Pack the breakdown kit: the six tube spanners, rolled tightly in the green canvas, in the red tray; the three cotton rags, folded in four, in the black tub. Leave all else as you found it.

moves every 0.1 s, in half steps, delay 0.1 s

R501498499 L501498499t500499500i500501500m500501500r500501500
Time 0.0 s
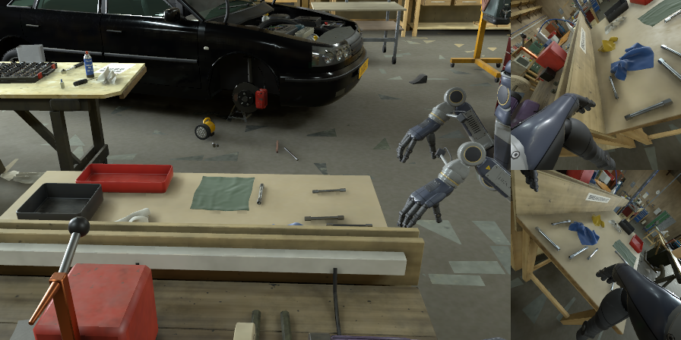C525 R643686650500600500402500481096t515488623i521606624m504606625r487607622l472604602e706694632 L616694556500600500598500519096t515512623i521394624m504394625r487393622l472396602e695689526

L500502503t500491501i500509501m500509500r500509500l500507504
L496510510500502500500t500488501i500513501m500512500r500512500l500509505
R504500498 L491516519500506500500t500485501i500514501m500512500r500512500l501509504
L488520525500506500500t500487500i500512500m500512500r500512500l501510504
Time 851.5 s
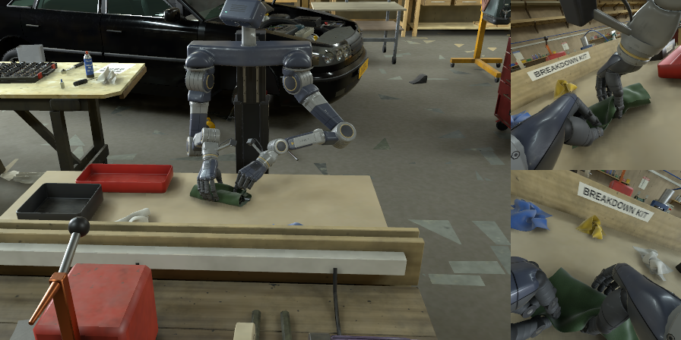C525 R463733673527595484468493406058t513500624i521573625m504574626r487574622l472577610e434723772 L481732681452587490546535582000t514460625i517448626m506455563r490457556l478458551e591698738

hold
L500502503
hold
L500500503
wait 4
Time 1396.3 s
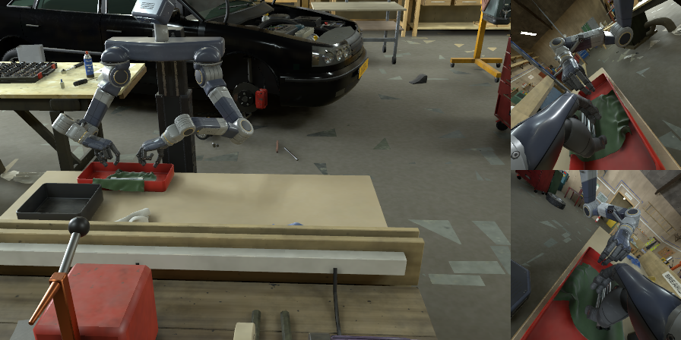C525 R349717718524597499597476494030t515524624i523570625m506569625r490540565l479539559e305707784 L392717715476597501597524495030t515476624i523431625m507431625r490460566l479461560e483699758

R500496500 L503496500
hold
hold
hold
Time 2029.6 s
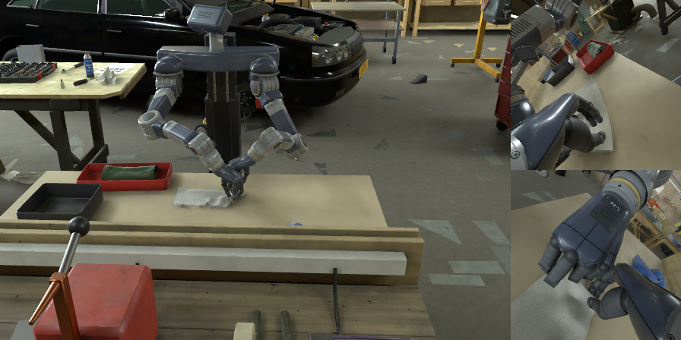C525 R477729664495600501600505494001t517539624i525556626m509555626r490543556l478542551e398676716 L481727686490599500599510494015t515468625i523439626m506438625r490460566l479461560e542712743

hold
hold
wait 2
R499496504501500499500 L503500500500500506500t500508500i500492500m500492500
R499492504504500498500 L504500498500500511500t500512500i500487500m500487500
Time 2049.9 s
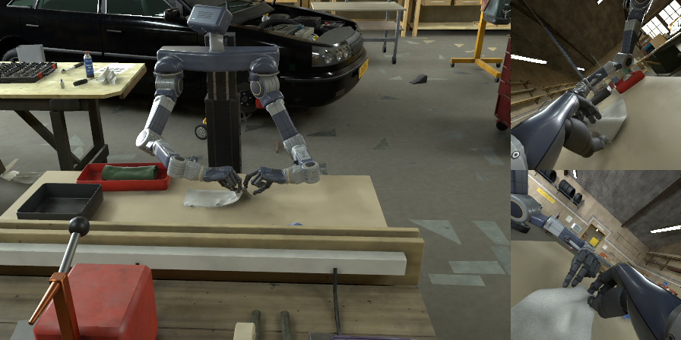C525 R482722664561579497579439496000t517541624i525554626m504548623r490543556l478542551e391700729 L495728676430571502571570498029t515475624i524431626m506431625r490460566l478461559e544713746

L501500493500520500500
L500498494500514500500
L500498497500510500500
hold
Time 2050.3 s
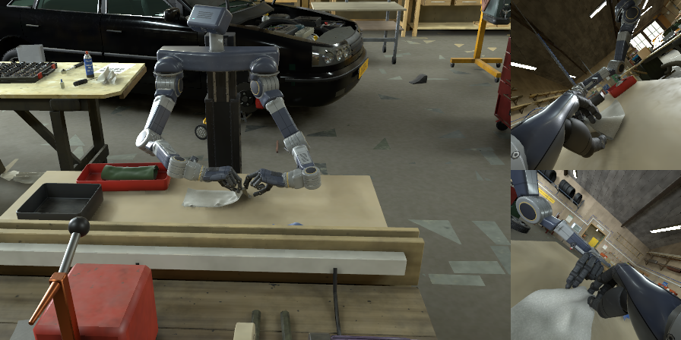C525 R482722664561579497579439496000t517541624i525554626m504548623r490543556l478542551e391700729 L496728675430571510570570490029t515475624i524431626m506431625r490460566l478461559e543707738

hold
hold
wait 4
L497500500500496503500t500505500i500495500m500495500
L496502499499490504500
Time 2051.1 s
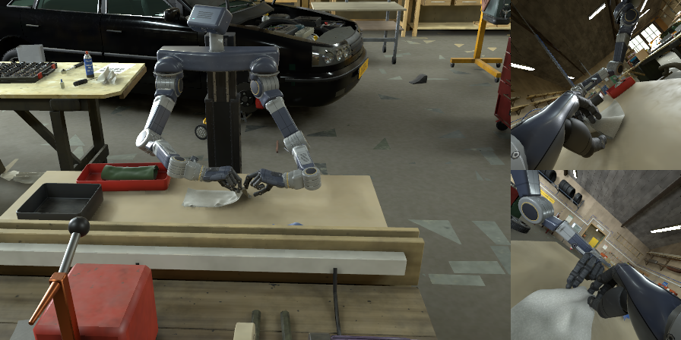C525 R482722664561579497579439496000t517541624i525554626m504548623r490543556l478542551e391700729 L496728674430571510570571490030t515476624i524431626m506430625r490460566l478461559e543707738

L493502496499484507500
L491502495500480508500
L488502495500478508500
L488502495500480508500
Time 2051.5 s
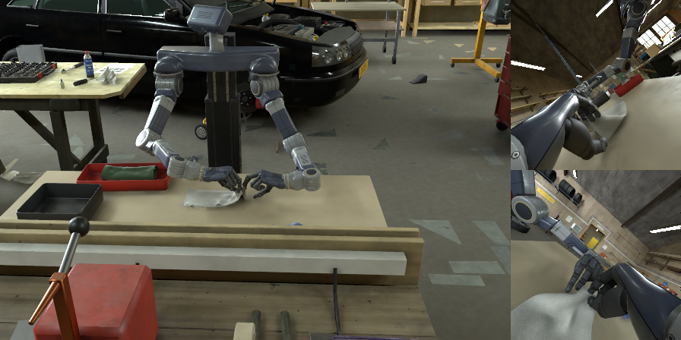C525 R482722664561579497579439496000t517541624i525554626m504548623r490543556l478542551e391700729 L494729673426567501567574498039t515480624i524426626m507426625r490460566l478461559e542713744

L489502498500484506500
L486500501500490503500
L485500502499494501500
Rt501523489 L483500504500496500500
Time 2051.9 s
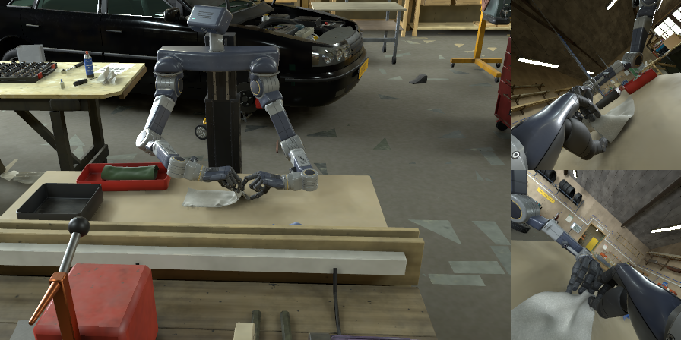C525 R482722663561579497579439495000t517541624i525554626m504548623r490543556l478542551e391700729 L491729672423564493564577505039t515480624i524426626m507427625r490460566l478461559e540716748

L482502505500496500500
L483500506m499498500
L485500508500498500500
L485500508501496499500
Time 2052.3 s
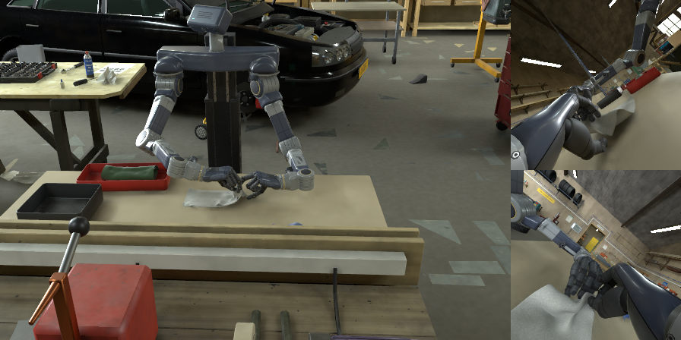C525 R482722664561579497579439496000t517541624i525554626m504549623r490543556l478542551e391700729 L488729672423564491563577506039t515480624i524426626m506426625r490460566l478461559e538718751

L485500511
L486500512500498500500
L489498512500498500500m500499501
L489500512500496500500
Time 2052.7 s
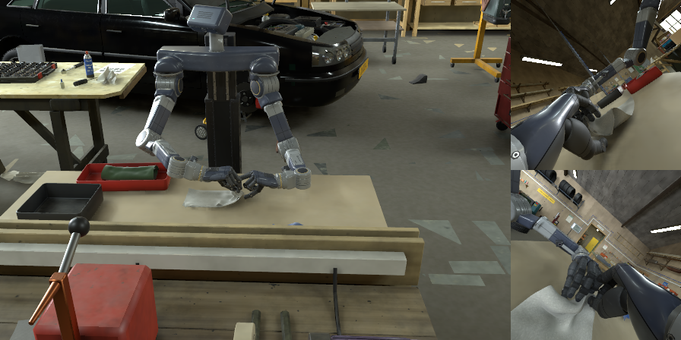C525 R482722664561579497579439496000t517541624i525554626m504548623r490543556l478542551e391700729 L486730674424564490563577508039t515480624i524426626m506425625r490460566l478461559e536720754

L492500509
L495498506e504500504
Lm500501500
L500498503
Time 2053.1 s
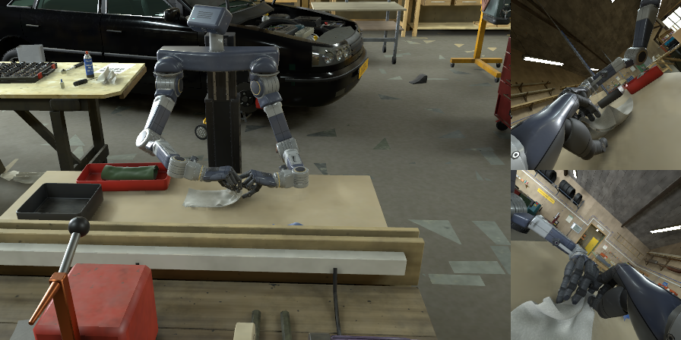C525 R482722664561579497579439496000t517541623i525554626m504548623r490543556l478542551e391700729 L484730675424564489563577509040t515480624i524426626m506425626r490460566l478461559e537721756

hold
hold
hold
L497498506
R499502501499502501500 L498498509
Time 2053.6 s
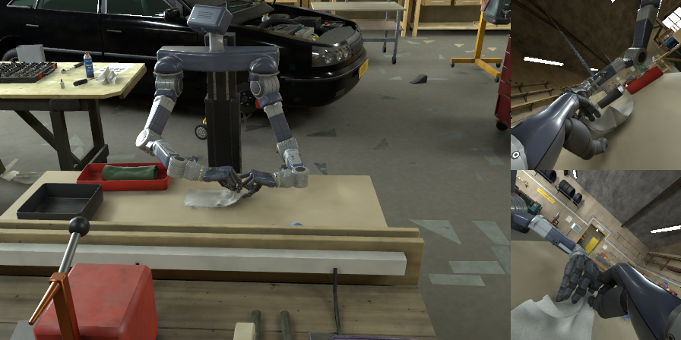C525 R482722664561579497579439496000t517541623i525554626m504548623r490543556l478542551e391700729 L484730676424564489563577509039t515480624i524426626m506426626r490460566l478461559e536721756

R497504503500502503500 L498498511
R497504503500500503500 L498498511
R499504501500500503500 L499498513
R499504501499500504500 L498498514
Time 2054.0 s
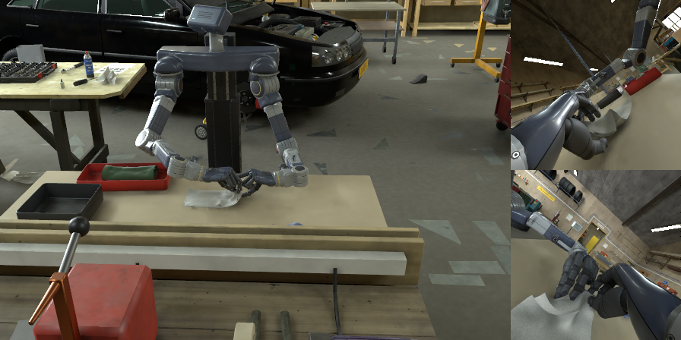C525 R482723664559580496580441495000t517541623i525554626m504548623r490543556l478542551e391700729 L484729678424564489563577509039t515480624i524426626m506426626r490460566l478461559e536722758

R497504503499500504500 L498498514499500499500
R496504502500500503500 L499498513
R497504500500500503500 L498498511
R499504501500500503500 L498498511
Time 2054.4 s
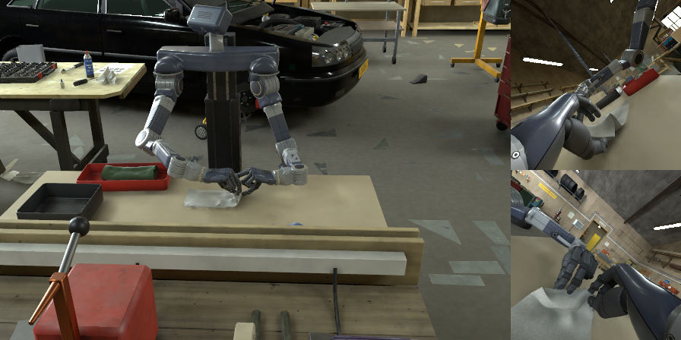C525 R482725663557582496582443495000t517541623i525554626m504548623r490543556l478542551e391699729 L484729680424564488564577509039t515480624i524426626m506426626r490460566l478461559e535723760

R497502503500500503500 L499498510
R497502503
hold
hold
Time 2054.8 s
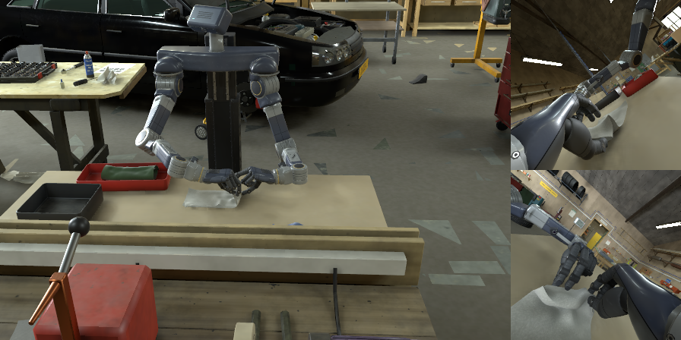C525 R481725663556583496583444495000t517541623i525554626m504548623r490543556l478542551e391699729 L484729681424564488564577509039t515480624i524426626m506426626r490460566l478461559e534724761

R500498503
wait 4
L497500503
L494500503
L492498503
L490498505501502499500
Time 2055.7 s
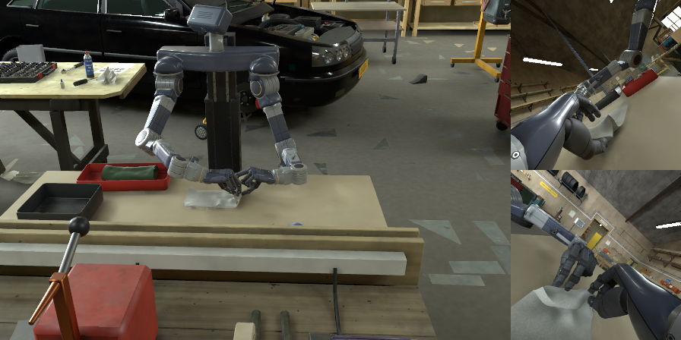C525 R481725663556583496583444495000t517541623i525554626m504548623r490543556l478542551e391699729 L483729681424564488564577509039t515480624i524426626m506426626r490460566l478461559e534724761

L490500505
L492498503
L492498503500502500500
L492498503
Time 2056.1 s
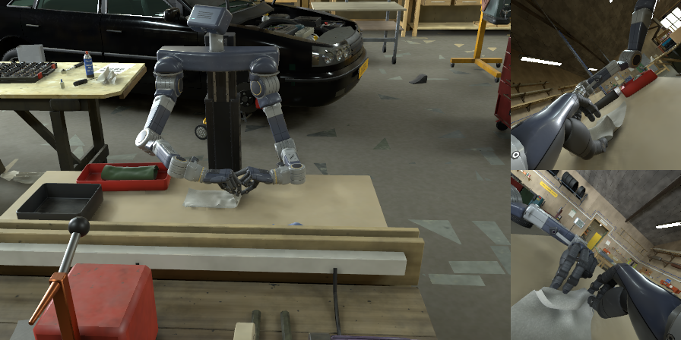C525 R481725663556583496583444495000t517541623i525554626m504548623r490543556l478542551e391699729 L481729682425565490564576509039t515480624i524426626m506426626r490460566l478461559e534724761

L492500503
L492500503
L493498502500502500500
L496498502
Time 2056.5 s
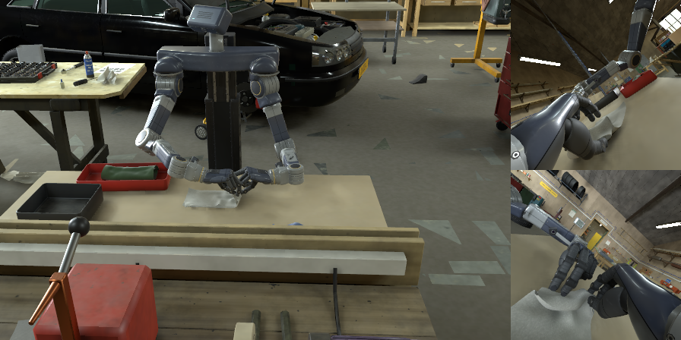C525 R481725663556583496583444495000t517541623i525554626m504548623r490543556l478542551e391699729 L480729682424565490564576508039t515480624i524426626m506426626r490460566l478461559e534724761

hold
hold
hold
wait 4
L497498503500500497500
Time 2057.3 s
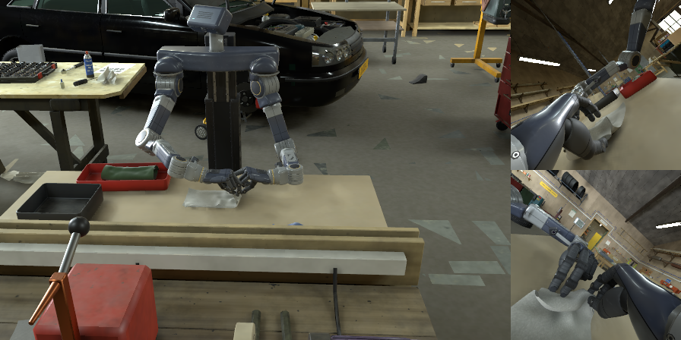C525 R481725663556583496583444495000t517541623i525554626m504548623r490543556l478542551e391699729 L480729682424565491564576508039t515480624i524426626m506426626r490460566l478461559e534724760

L496498504501500493500
L494498503501500490500
L494498503501500490500
L494500503502500489500
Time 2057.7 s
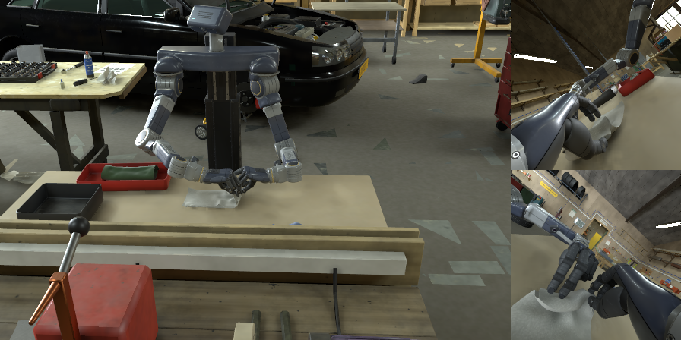C525 R481725663556583496583444495000t517541623i525554626m504548623r490543556l478542551e391699729 L479730682429570492569572508039t515481624i524426626m506426626r490460566l478461559e534724760

L494498503501500490500
L494498503500502492500
L496498504500502494500
hold
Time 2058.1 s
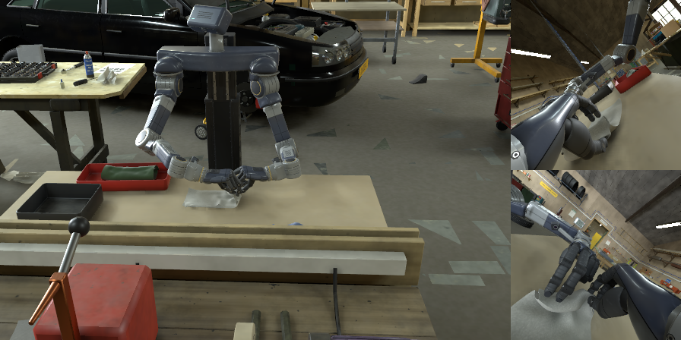C525 R481725663556583496583444495000t517541623i525554626m504548623r490543556l478542551e391699729 L478730682433574493574567508039t515481624i524426626m506426626r490460566l478461559e535723760

hold
hold
L501500501t500495500i500506500m500506500
L503502503
L504504501i500506500m500506500
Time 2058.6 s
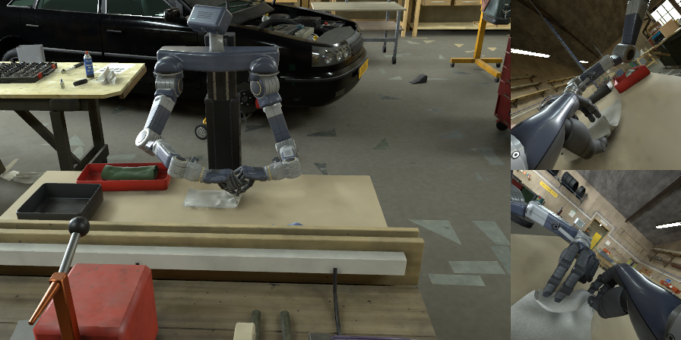C525 R481725663556583496583444495000t517541623i525554626m504548623r490543556l478542551e391699729 L479730683433574493574567508031t515477624i524430626m506430626r490460566l478461559e535723760

L504504501t500496500i500506499m500506499
L504502504i500506500m500506500
L504502504t500496500i500505500m500505500
L503504503t500496500i500504500m500505500
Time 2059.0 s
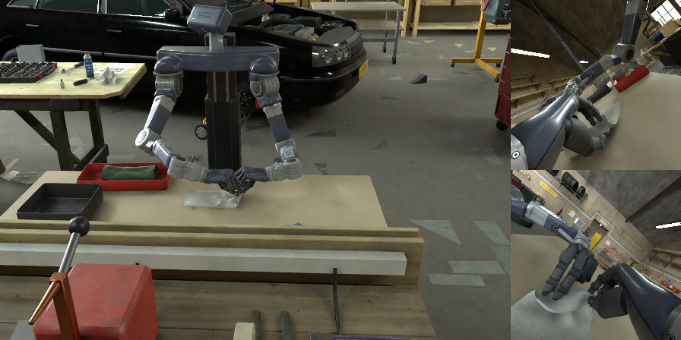C525 R481725663556583496583444495000t517541623i525554626m504548623r490543556l478542551e391699729 L480731683433574493573567508020t515473624i524438626m506438626r490460566l478461559e535723760

L504504501t500496500i500506500m500506500
L504504501t500496500m500505500
L503502503t500495500i500505500m500506500
L504502504t500495500i500506500m500506500
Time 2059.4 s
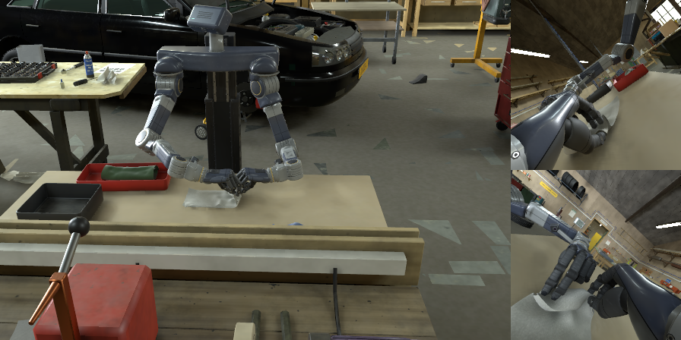C525 R481725663556583496583444495000t517541623i525554626m504548623r490543556l478542551e391699729 L481732683433574493573567508010t515468624i524443626m506443626r490460566l478461559e535723760

L504504504t500495500i500506500m500506500
L504504501t500495500i500506499m500506499
L504504501t500495500i500506499m500507499
Lt500495500i500505499
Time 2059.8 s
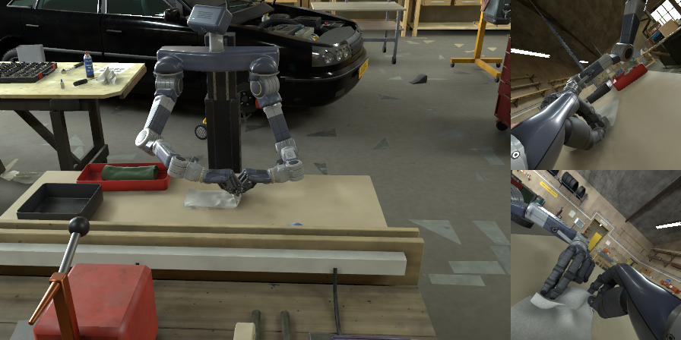C525 R481725664556583496583444495000t517541623i525554626m504548623r490543556l478542551e391699729 L482733683433574493573567508000t515463625i524450625m506450626r490460566l478461559e535723760

Lt500494500
Lt500494498i498503499m500504498
Lt501483494i497509497m499510495r500500498l500499498
Lt503474489i495513495m498515492r500500497l501500497
Lt503471487i495514494m498516491l501499497
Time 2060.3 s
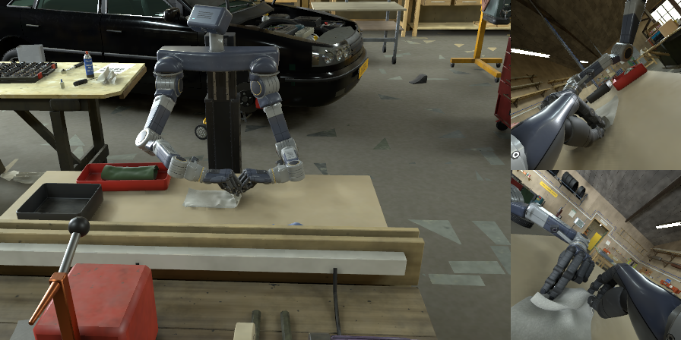C525 R481725663556583496583444495000t517541623i525554626m504548623r490543556l478542551e391699729 L482733683433574493574567508000t515461625i524452625m507451627r490460564l479461558e535723760

Lr500500497l501499497
Lr500500497
Ll500500498
Lr500500497l500500498
Li495510495l500500498
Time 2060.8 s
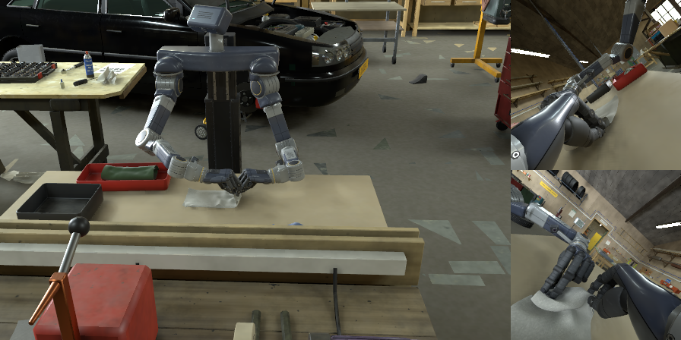C525 R481725663556583496583444495000t517541623i525554626m504548623r490543556l478542551e391699729 L482733683433574493574567508000t514461625i524454624m506452626r490460560l479460554e535723760

Lr500499497l500499498
hold
L500500503i495508496l500499499
Lr499499499l500499499
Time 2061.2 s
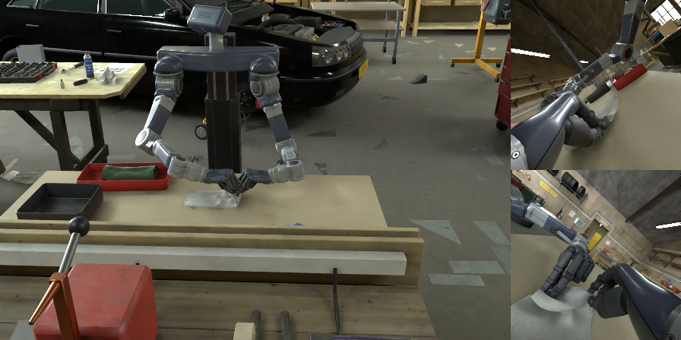C525 R481725663556583496583444495000t517541623i525554626m504548623r490543556l478542551e391699729 L482733683433574493574567508000t514460625i524456624m506452626r490458557l478458551e535723760

hold
Lt504473488r499499499
Lr500498499
L500496503501498499500
L502492504501498496500
L503486506500500494500
L506482505500500494500e514494497
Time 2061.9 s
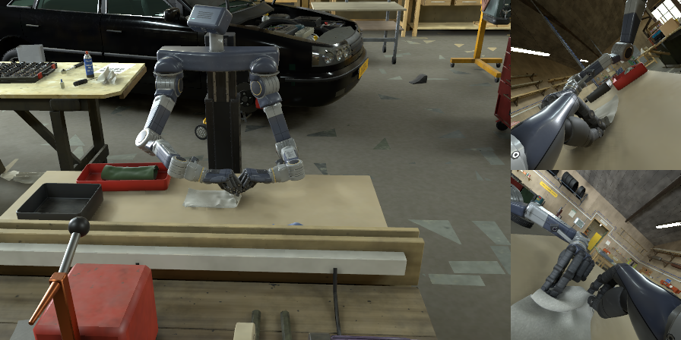C525 R481725663556583496583444495000t517541623i525554626m504548623r490543556l478542551e391699729 L482732683435575493575566509000t514460625i524456624m506452626r490457556l478458551e535723761

L507480507500500492500
L509482508501500490500
L509482508502500489500
L510484507501500490500
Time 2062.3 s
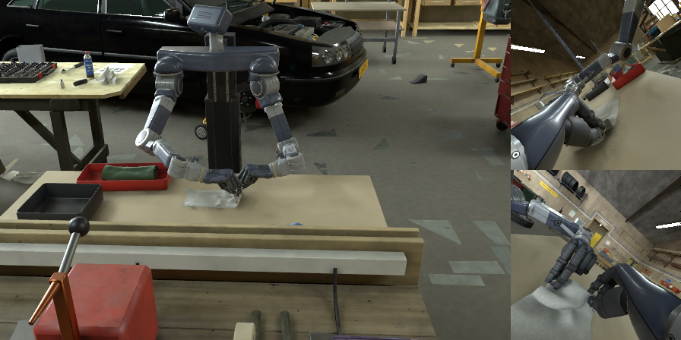C525 R481725663556583496583444495000t517541623i525554626m504548623r490543556l478542551e391699729 L485729685440579493579561510000t514460625i524456624m506452626r490457556l478458551e538722761

L510486507500500492500
L505490507501500493500
L502494504
Rt501522490
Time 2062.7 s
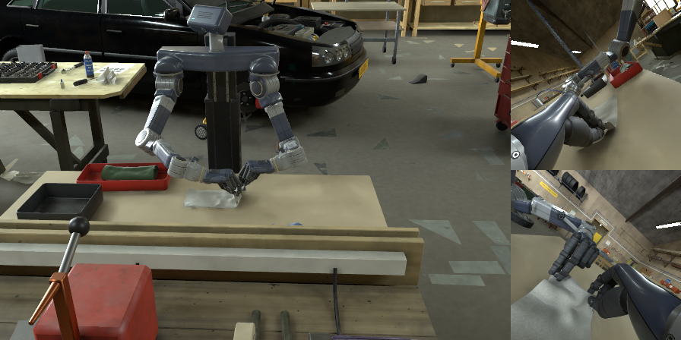C525 R482725664556583496583444495000t517541623i525554626m504548623r490543556l478542551e391699729 L487727685445583494582556510000t514460625i524456624m506452626r490457556l478458551e539722760

hold
hold
hold
R499498501
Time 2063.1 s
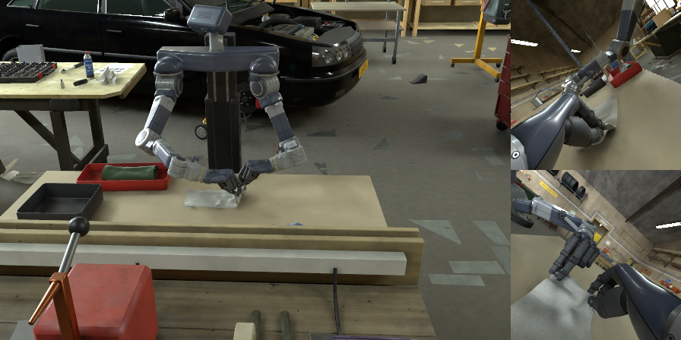C525 R481725663556583496583444495000t517541623i525554626m504548623r490543556l478542551e391699729 L487726685445583494582556510000t514460624i524456623m506452626r490457556l478458551e539722760

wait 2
R499492501 L496490504498498496500
R499484499 L490480507500498492500
R497478497 L486474509501498487500
R496476499 L483470509501498484500
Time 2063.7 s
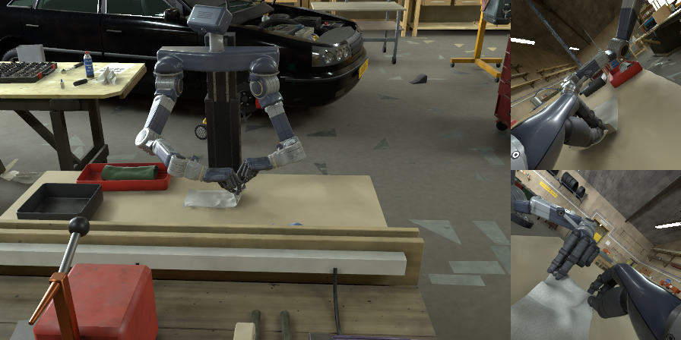C525 R482723663556583496583444495000t517541623i525554626m504548623r490543556l478542551e391698728 L485723686449586493585551511000t514460624i524456623m506451627r490457556l478458551e540721759

R490476499 L479468508501496484500
R484476499 L478470507501496484500
R482478499e486486495 L476476505502498483500
R479480499 L475478507504500484500
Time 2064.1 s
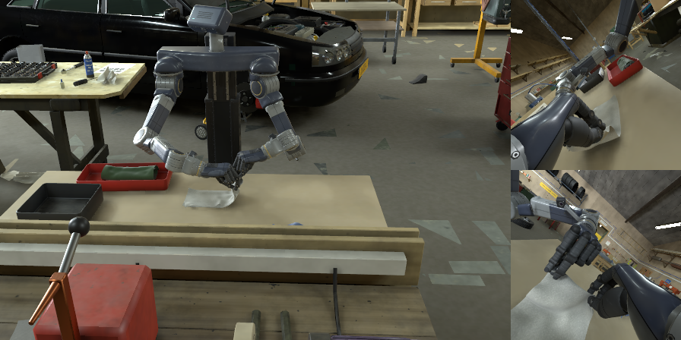C525 R479718663556583497583444495000t517541623i525554626m504548623r490543556l478542551e388696728 L481718687461592493591540513000t514460624i524456623m506451627r490457556l478458551e542718755

R476482500 L472480507502500483500
R475484501 L469482507502500483500
R470484500 L468482506502500483500
R469486501 L468484506504500481500
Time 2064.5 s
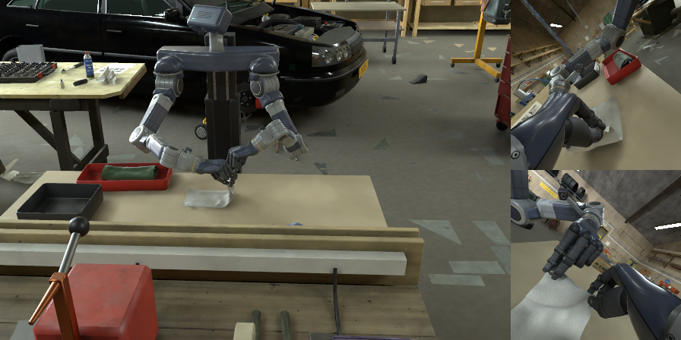C525 R474714663556583497583444495000t517541623i525554626m504548623r490543556l478542551e385696728 L476714687473596495595528514000t514459624i524456623m506451627r490457556l478458551e543714747

R470488503 L469486507504500481500e505470459
R472490501 L470488505502500483500e503470459
R472492501 L470490505502500483500
R475492501 L470492505502500483500
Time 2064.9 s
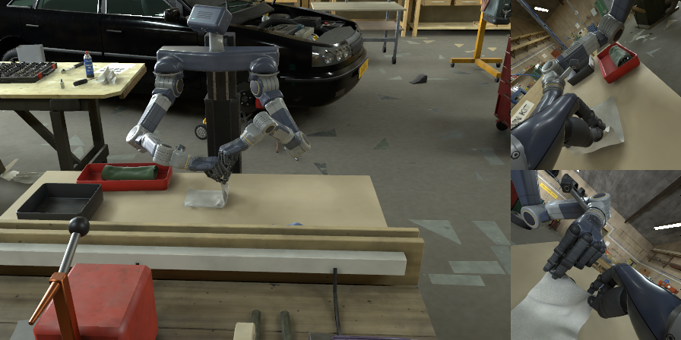C525 R468712663556583496583444495000t517541623i525554626m504548623r490543556l478542551e381696730 L470712688486599497598514514000t513459624i524456624m506451627r490457556l478458551e543707738

R473494502 L469494507502500483500
R472496501 L468496506502500483500
R472498501 L469496504504500481500
R472500501 L470498505504498481500
